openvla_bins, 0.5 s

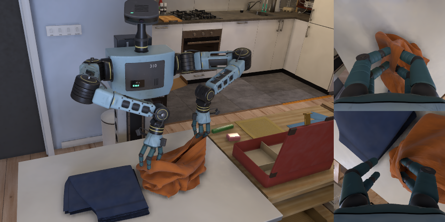R -74 218 1245, -21 96 17, 44 -7 89, 47, tips 18 -31 131, 19 32 131, -19 31 131, -19 -31 131. L 159 114 1428, -4 88 47, 36 45 -81, 0, tips 19 8 128, 19 -3 127, -19 -5 128, -19 7 129. Base. Camera 1677, 4 -88 -47

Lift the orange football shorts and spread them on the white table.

130 104 135 142 165 129 111 128 127 128 128 129 128 128 129 128 128 127 128 128 128 128 128 128 128 0 128 128 128 128 128 128 128 128 128 128 128 128 128 128 128
